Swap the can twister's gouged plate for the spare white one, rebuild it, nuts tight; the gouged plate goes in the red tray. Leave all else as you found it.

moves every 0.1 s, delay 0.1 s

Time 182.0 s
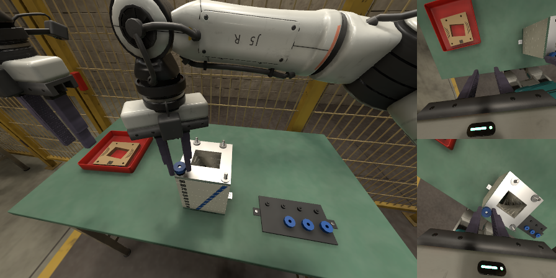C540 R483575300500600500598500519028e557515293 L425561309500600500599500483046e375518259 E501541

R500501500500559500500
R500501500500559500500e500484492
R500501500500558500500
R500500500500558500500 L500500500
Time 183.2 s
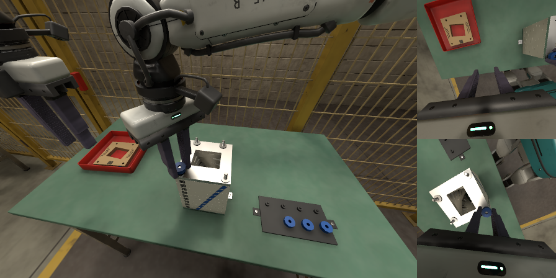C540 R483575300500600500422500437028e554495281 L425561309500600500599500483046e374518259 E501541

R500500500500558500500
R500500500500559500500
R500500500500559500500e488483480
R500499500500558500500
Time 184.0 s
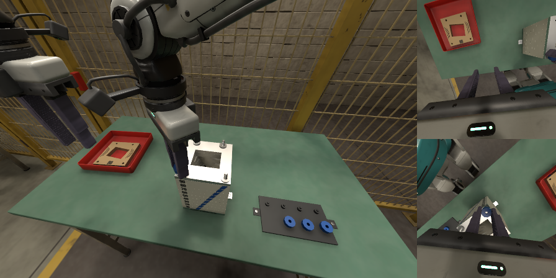C540 R483575300499600500454500589027e546482266 L425561309500600500599500483046e375518259 E501541

R500499500500512500500
hold
R501500500500496500500
R501500500500475499500
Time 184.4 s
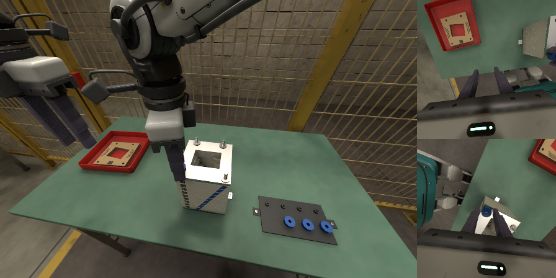C540 R483575300499600500483500599039e544481264 L425561309500600500599500483046e374518259 E501541

R500501500500454499500
R500501500500444500500
R500500500500442500500
R500500500500443500500
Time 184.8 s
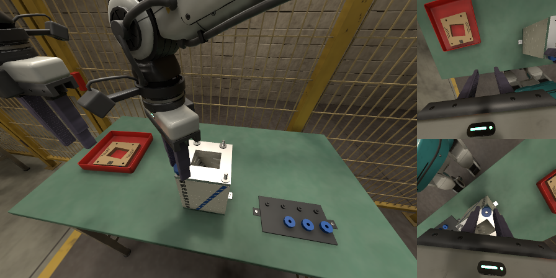C540 R483575300500600500441500581039e548485270 L425561309500600500599500483046e375518259 E501541

R500500500500443500500
R500500500500442500500
R500500500500442500500e508515514
R500500500500443500500
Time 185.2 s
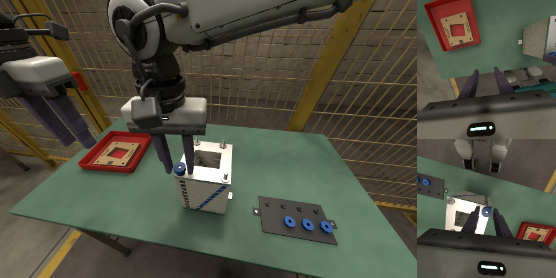C540 R483575300500600500400500495039e553492278 L425561309500600500599500483046e374518259 E501541

R500500500500443500500
R500500500499443500500
R500500500499443500500
R500501500500442500500e503514509
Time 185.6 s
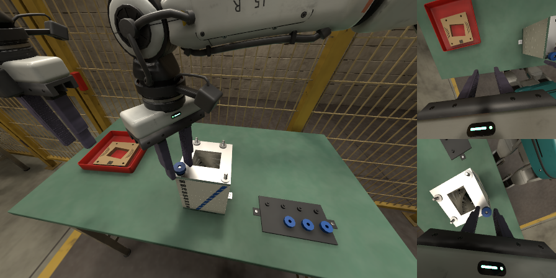C540 R483575300500600500439500421039e556499284 L425561309500600500599500483046e374518259 E501541

R500501500500442500500
R500500500500443500500
R499500500500443500500
R500500500500442500500
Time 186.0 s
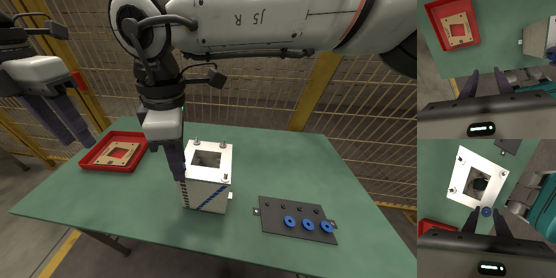C540 R483575300500600500521500402039e557506289 L425561309500600500599500483046e375518259 E501541

R500500500500442500500e501512506
R500500500500443500500
R500500500500443500500
R500500500500442500500
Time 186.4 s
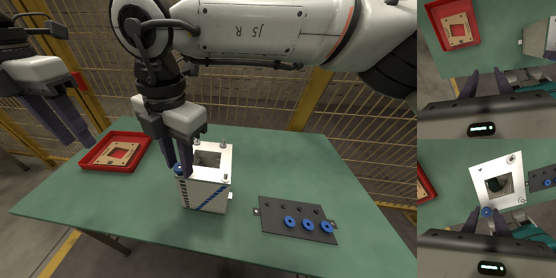C540 R483575300500600500588500453039e558512292 L425561309500600500599500483046e375518259 E501541

R500501500500442500500
R500501500500443499500e498509503
R500500500500443499500
R499499500500442500500
